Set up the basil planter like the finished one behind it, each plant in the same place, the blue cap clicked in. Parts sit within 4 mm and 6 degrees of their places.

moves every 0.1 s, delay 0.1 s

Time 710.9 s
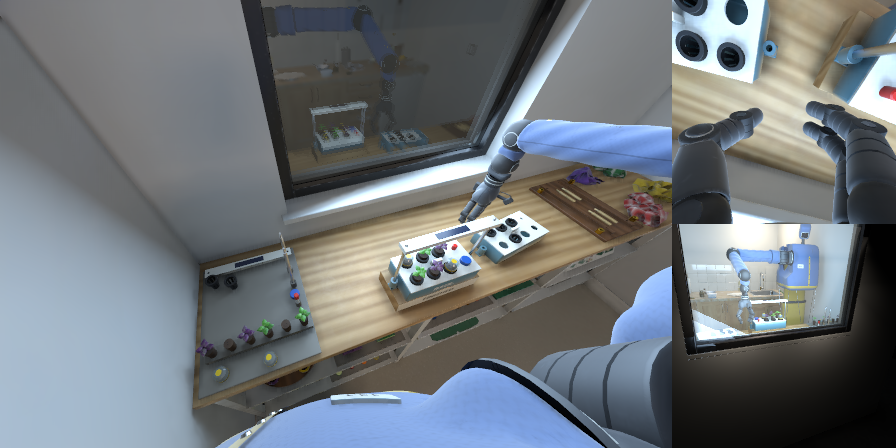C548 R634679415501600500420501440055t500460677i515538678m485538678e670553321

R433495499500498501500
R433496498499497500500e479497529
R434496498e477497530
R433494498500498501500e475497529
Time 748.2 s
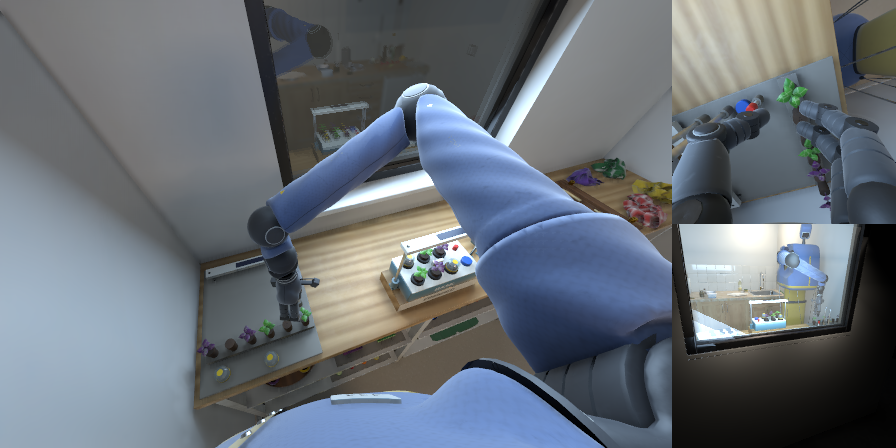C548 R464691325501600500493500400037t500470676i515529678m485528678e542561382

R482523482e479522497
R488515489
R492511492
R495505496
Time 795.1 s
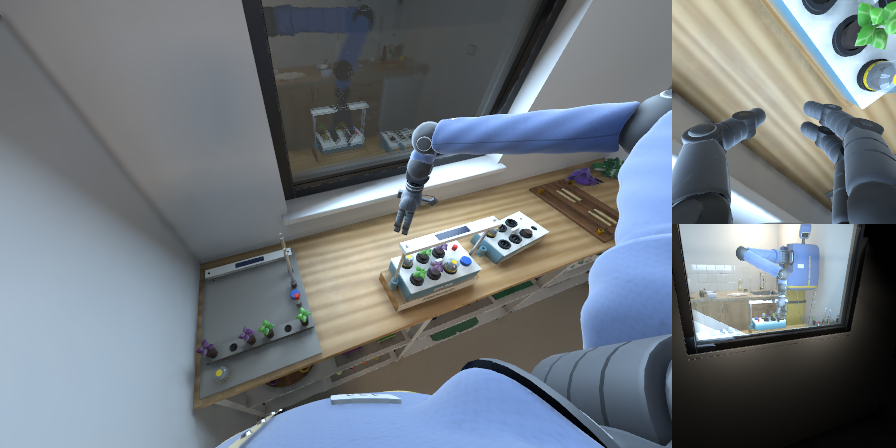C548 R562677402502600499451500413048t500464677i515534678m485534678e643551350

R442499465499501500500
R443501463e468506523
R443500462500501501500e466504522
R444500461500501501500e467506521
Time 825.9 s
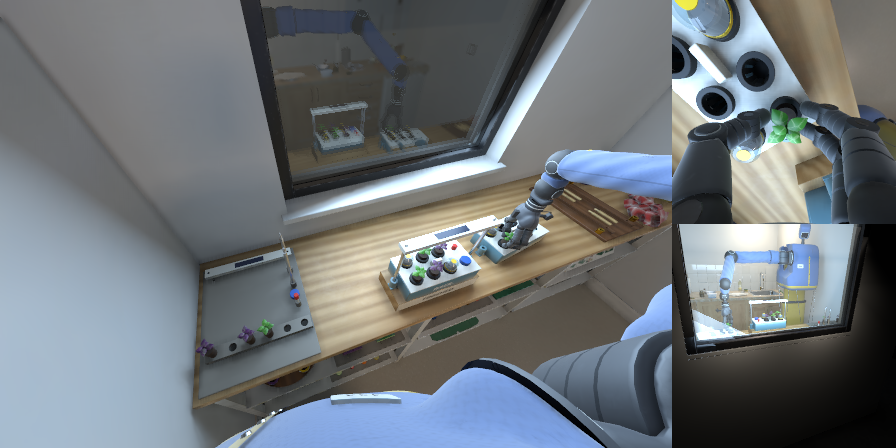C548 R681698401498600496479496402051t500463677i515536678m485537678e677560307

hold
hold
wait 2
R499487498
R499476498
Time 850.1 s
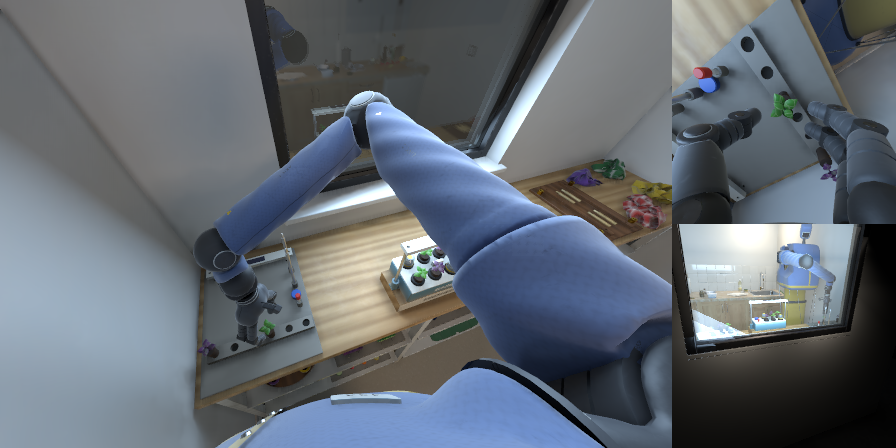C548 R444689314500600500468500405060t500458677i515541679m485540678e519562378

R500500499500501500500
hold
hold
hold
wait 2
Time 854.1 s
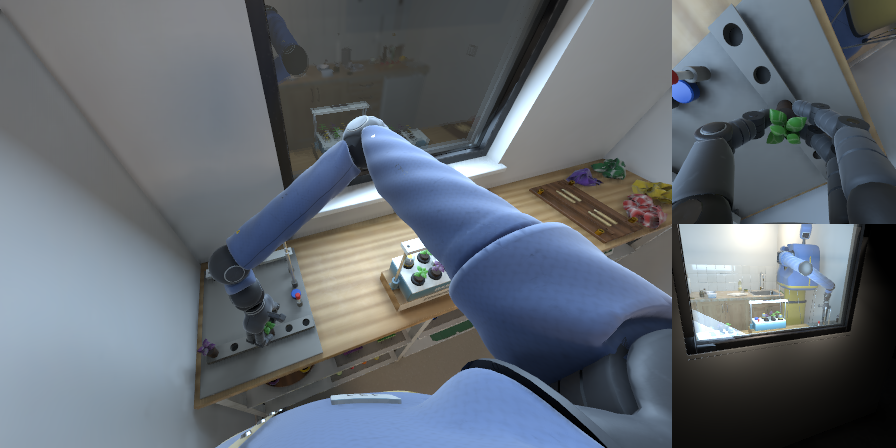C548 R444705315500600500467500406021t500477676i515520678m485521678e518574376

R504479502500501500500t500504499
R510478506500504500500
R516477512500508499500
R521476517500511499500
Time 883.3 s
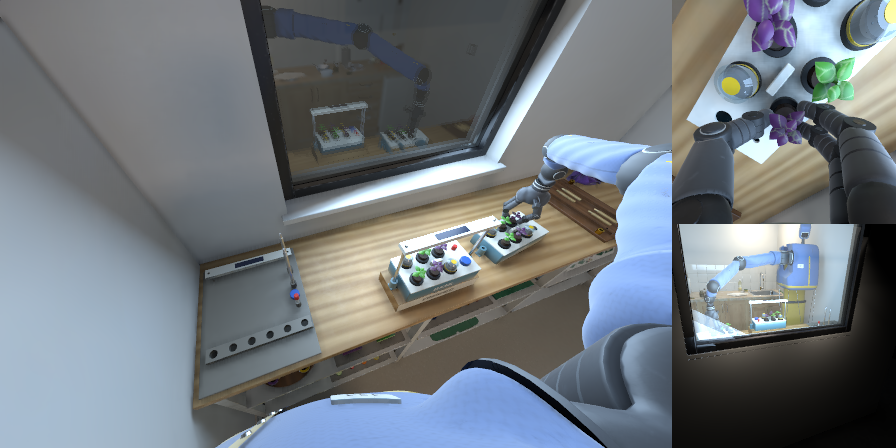C548 R704698430500600500411500546024t500477677i515525678m485524678e655571337

Rt500499500i500496500m500501500
Rt500499500i500496500
Rt500502499i500501500m500499499
Rt500507498i500500499m500496499
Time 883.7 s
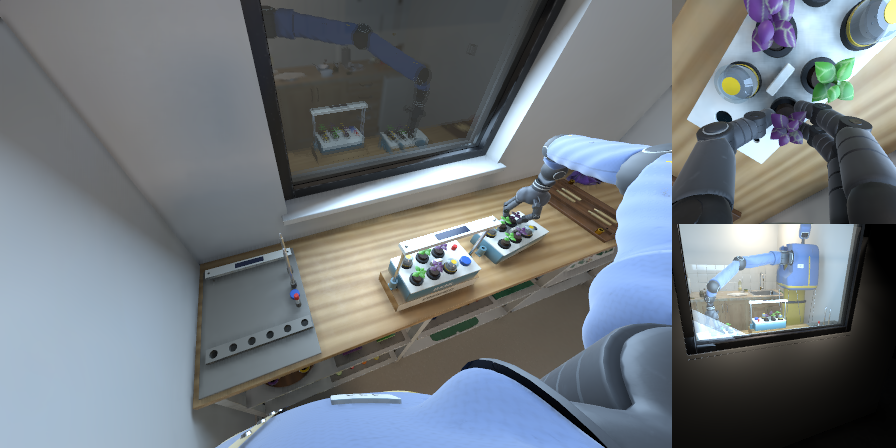C548 R704698430500600500411500546023t500477677i515522678m485524678e655571337

hold
Rt500504499m500497500
Ri500497499m500496499
Ri500497500
hold
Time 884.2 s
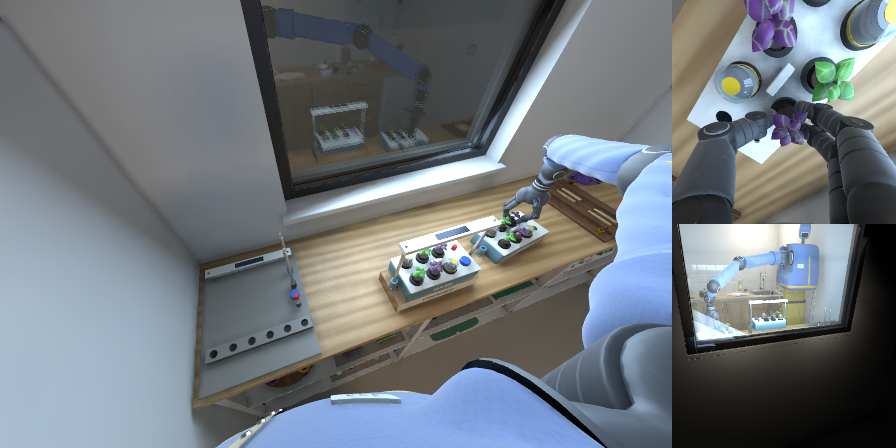C548 R704698430500600500411500546020t500480677i515522678m485523678e655571337

Ri500498500
hold
R499497497
R499496497
R499495497500497500500t500504499
R499496498500494500500
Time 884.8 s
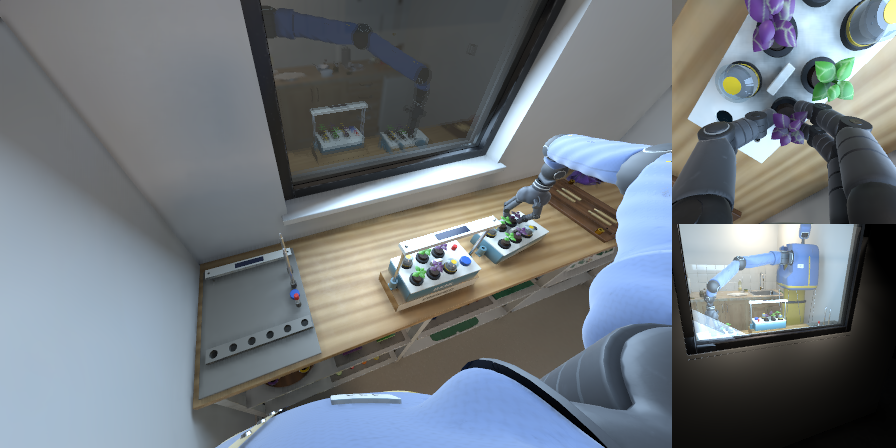C548 R704697430500600500411500545020t500480677i515522678m485523678e655571337

R500497498500492500500e486508514
R500498498500492500500m500496499
R499499498500495500500
R498501497
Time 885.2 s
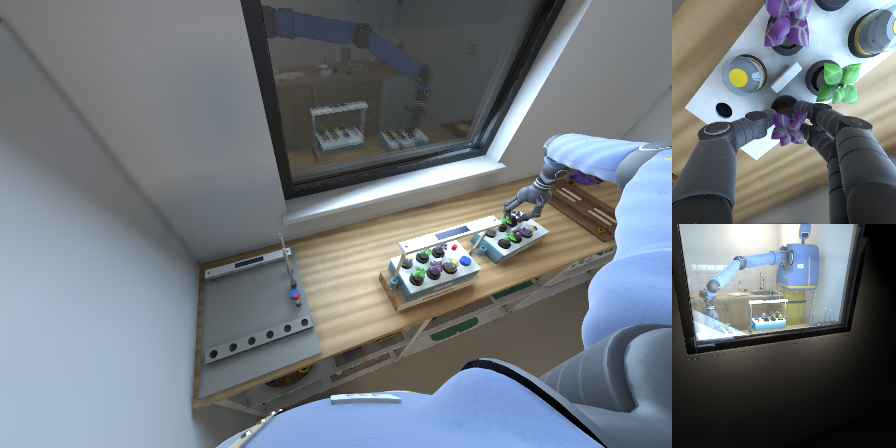C548 R705697431500600500406500535020t500480677i515522678m485523678e654570339

hold
Rt500503499
Rt500501500i500499500m500499500
Rt500499500i500501500m500501500
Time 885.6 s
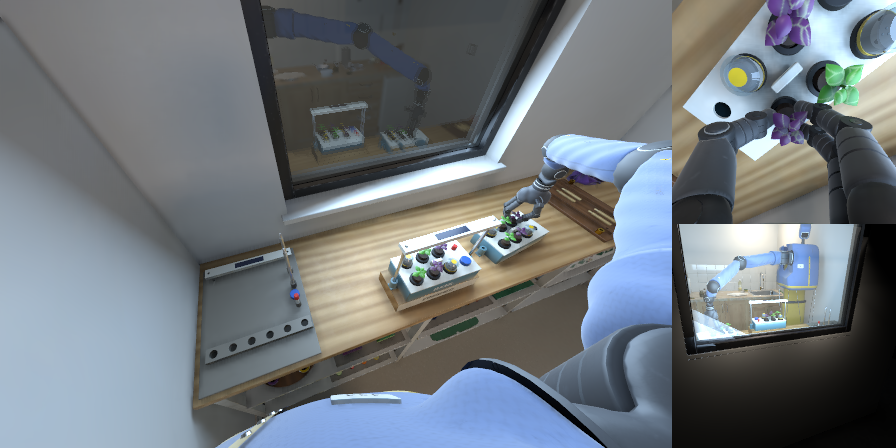C548 R704698431500600500406500535021t500480677i515522678m485523678e654570338

Rt500498500i500502500m500502500
Rt500496500i500504500m500504500
Rt500495500i500505500m500505500
Rt500486500i500512500m500512500
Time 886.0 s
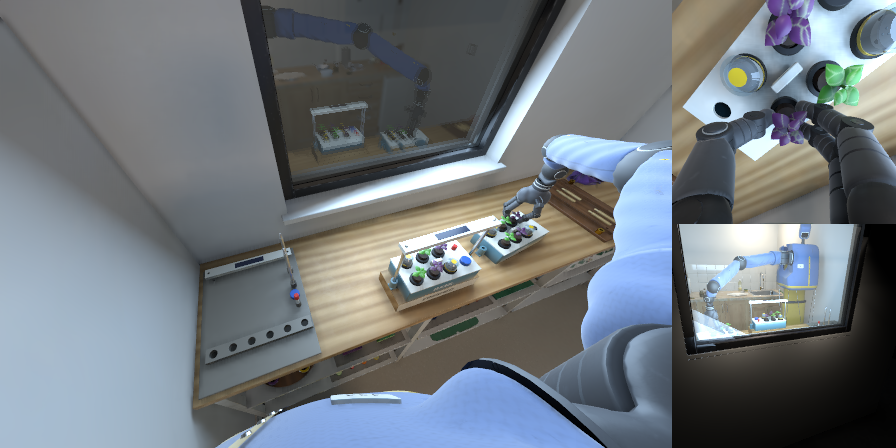C548 R704698430500600500406500535028t500476677i515526678m485526678e654570338

Rt500482500i500516500m500516500
Ri500512500m500512500
Rm500506500
hold
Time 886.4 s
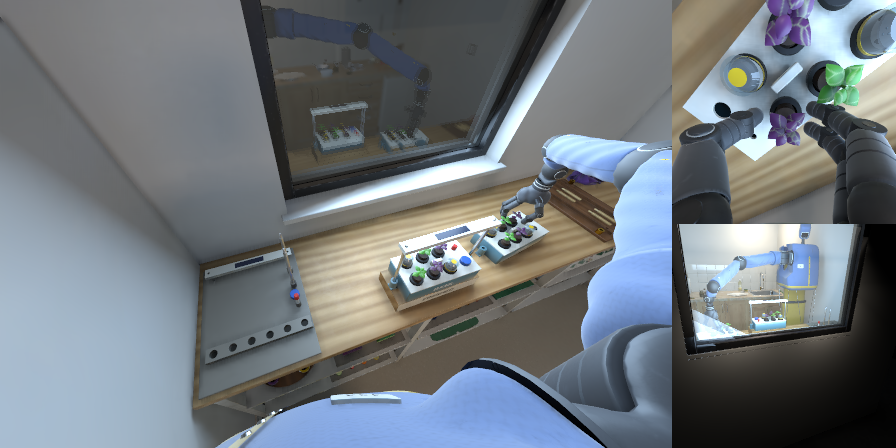C548 R704698430500600500406500535059t500459677i515540678m485540678e654570338

Ri500501500
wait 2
R499487497
R499476497
R499465497
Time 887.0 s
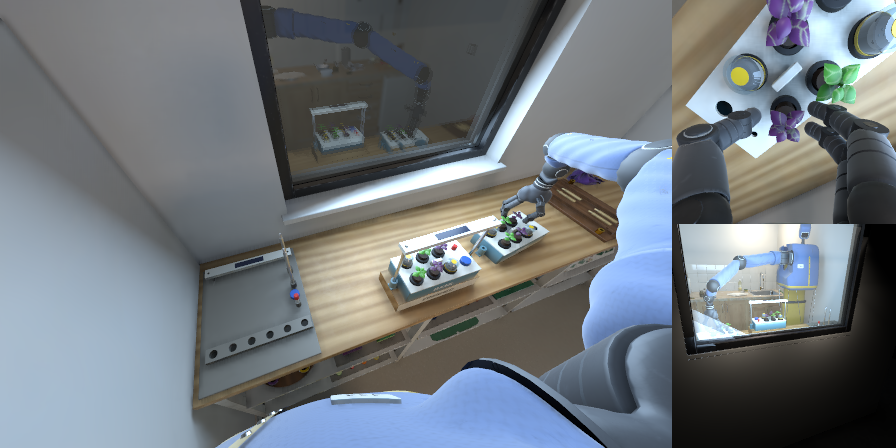C548 R705693430500600500406500535060t500458677i515540678m485540678e655567337

R494461496
R478464494500497500500
R458472493499494500500t500505500i500496500m500496500e512480487
R444478490499491500500t500513500i500488500m500488500e511483487
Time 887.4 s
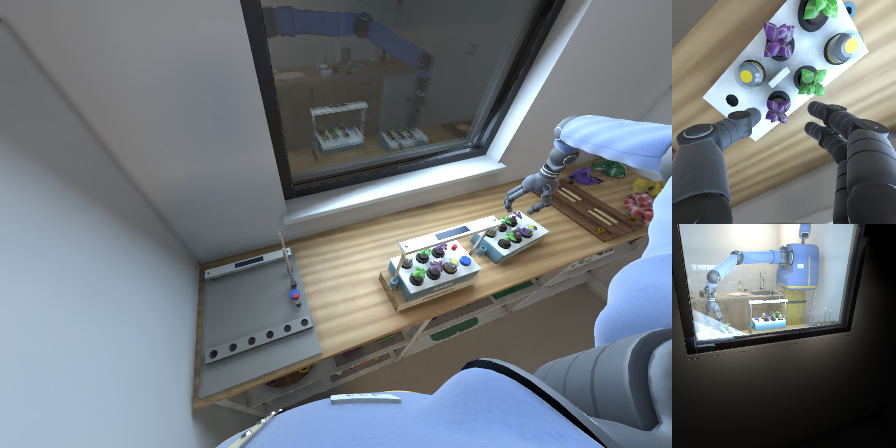C548 R696679430500600501405500531059t500458677i515540678m485540678e663556329

R434480487499489500500m500488500e511485485
R433482486500488501500t500513499i500488500m500488500
R435489484499488501500t500506500i500495500m500495500
R435489485499488501500t500505500i500495500m500495500
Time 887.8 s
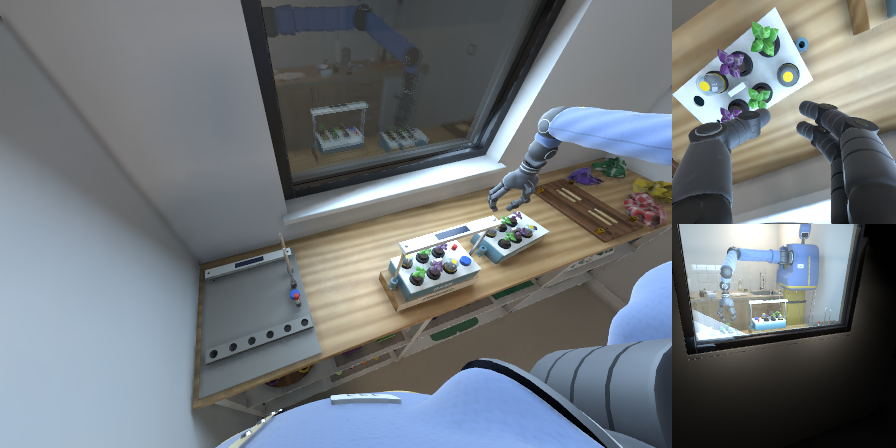C548 R669673425501600500401501514031t500473677i515527678m485527678e670552320

R434490486499488502500t500501500i500499500m500499500
R434491484499488502500t500504498i500497499m500496499e496496505
R434491484499488501500t500501500i500497500m500497500e495494507
R433491484499487501500t500503499i500498499m500498499e493496510
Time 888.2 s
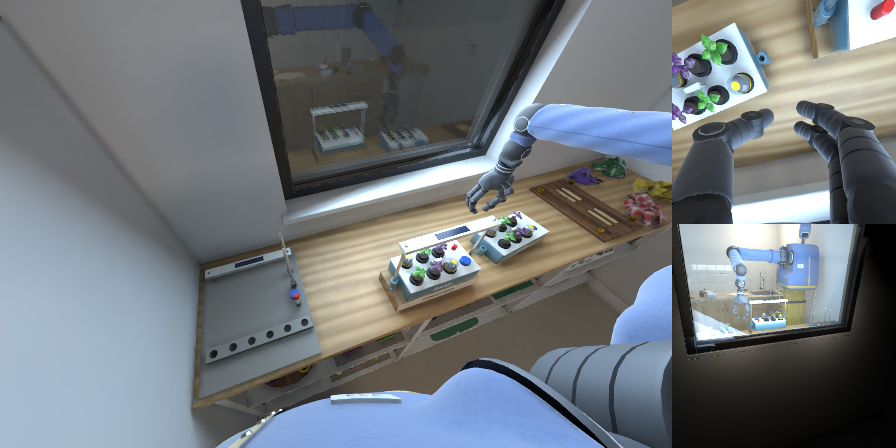C548 R641669419501600500400501496025t500476676i515524678m485524678e670550319

R434492484499487501500t500504499i500497499m500497499e491498513
R434494484499487501500t500500501i500499500m500499500e488496516
R434497484499486501500t500501500m500499500
R433498484499485501500t500497501m500501501
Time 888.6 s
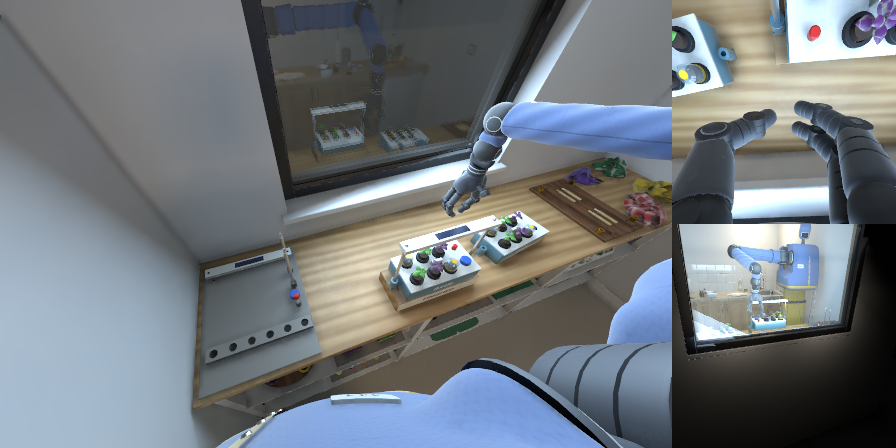C548 R613666413501600500403501476022t500478676i515522677m485522677e666547325

R434501483499484501500i500500501
R435505482499483501500e481498524
R435508480499483501500e478497526
R436508479500483501500e475500527
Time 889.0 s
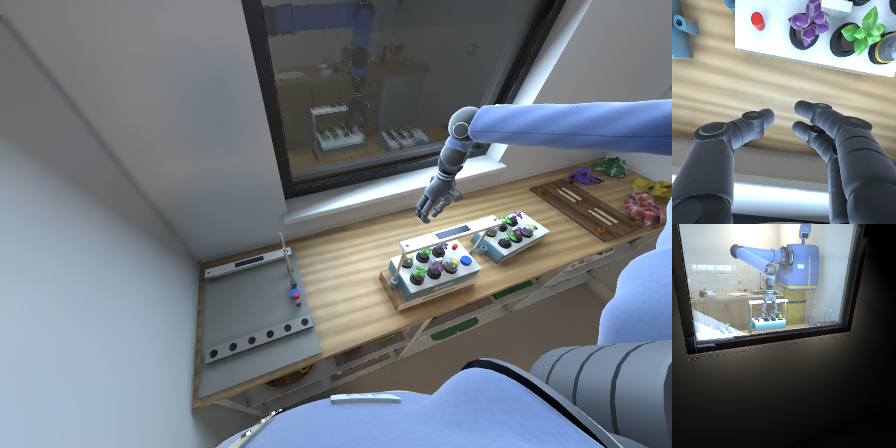C548 R585669406501600500412501453024t500476676i515523678m485523678e657546336

R437508477500483501500e473503527
R437506476500484501500e472503527
R438507474499485501500e469504528
R439507474499486501500e467504528
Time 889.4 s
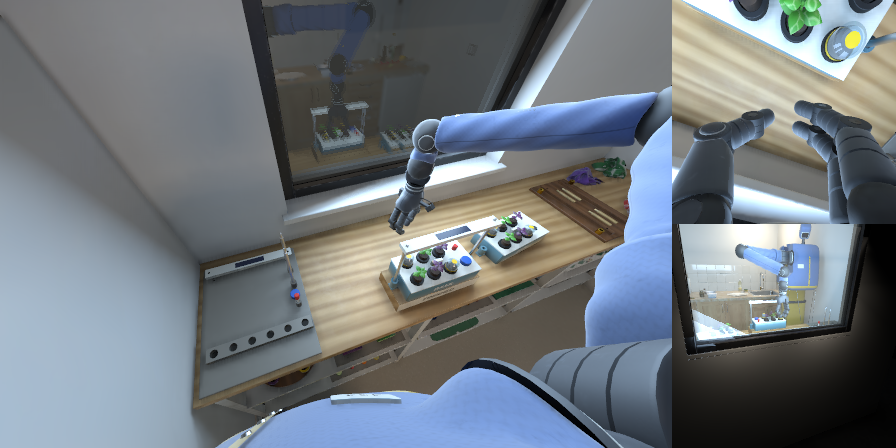C548 R558673396501600500426500433024t500476676i515523678m485523678e645547348

R439508472500487501500e466506527
R440509471500489501500e463507527
R441511470500490501500e460508527
R442512468500491501500e457512526
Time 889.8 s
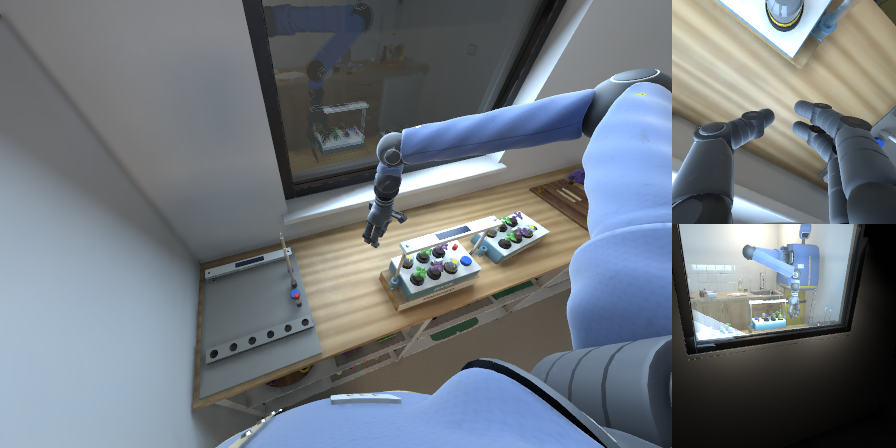C548 R533678384501600500438500421024t500476676i515523678m485523678e627548361

R443512466500492500500e456514525
R444511465500492500500e453511524
R445511465499492501500e449511522
R444511464499492501500
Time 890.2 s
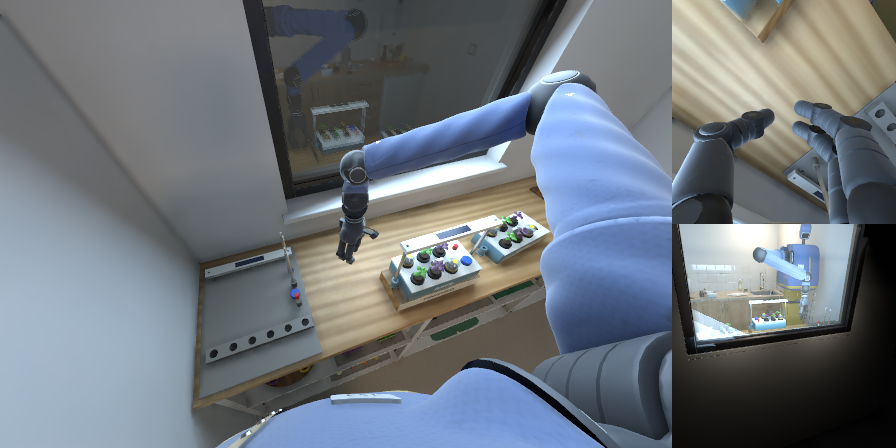C548 R509684370501600500449500414024t500476677i515523678m485523678e605553373

R444512464500493501500
R445512464500493500500e443516516
R446511465500493500500e440514513
R450510468500493501500e445515508
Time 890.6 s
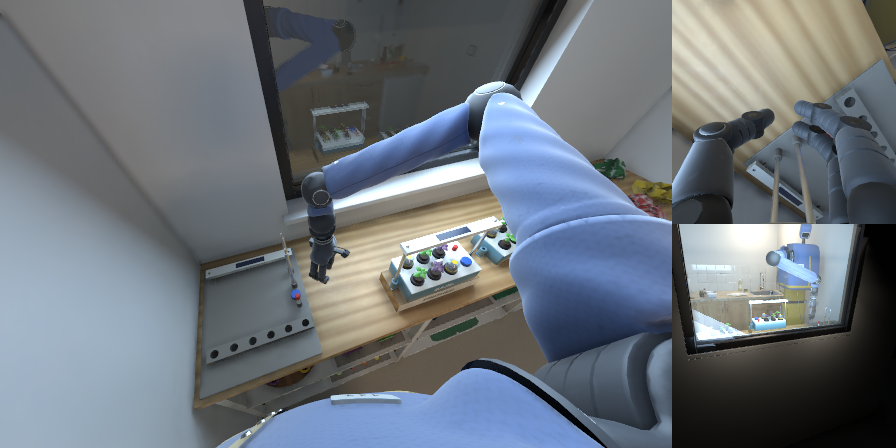C548 R485689355501600499458500409024t500476677i515523678m485523678e578559380

R454508471500494501500e451515505
R463508475500495501500e461512503
R471507480500496501500e469510501
R480503487500497500500e479508500
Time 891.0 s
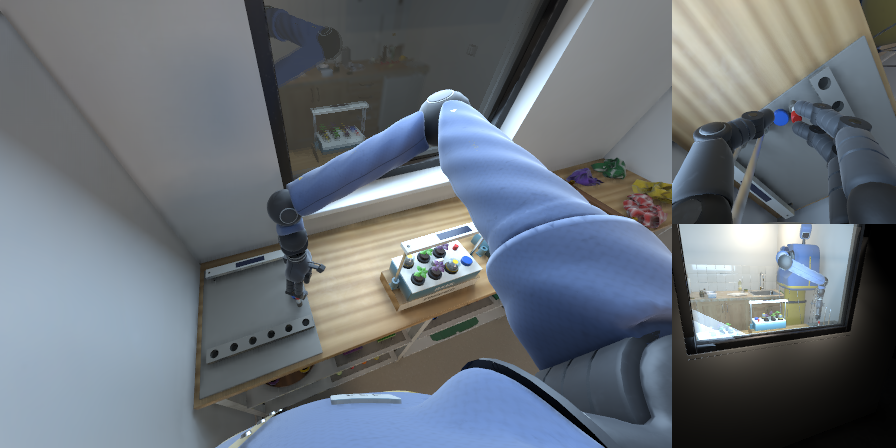C548 R469693345500600500466500406024t500476677i515523678m485523678e559564382

R487503490500498500500e488507500
R493502495
R498500498
hold
